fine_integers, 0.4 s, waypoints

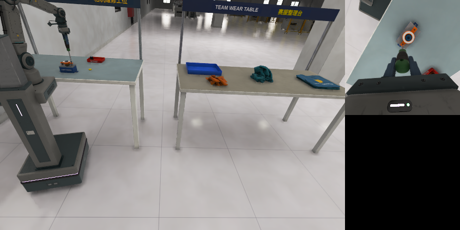R 401 -219 1112, 0 0 -100, 86 52 1, 31. Base. Camera -1375 -693 1476, 80 -24 -55, -25 -97 6
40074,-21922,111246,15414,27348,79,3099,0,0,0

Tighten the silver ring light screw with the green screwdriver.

39876,-21807,110834,25934,17742,120,2154,-10,0,-3
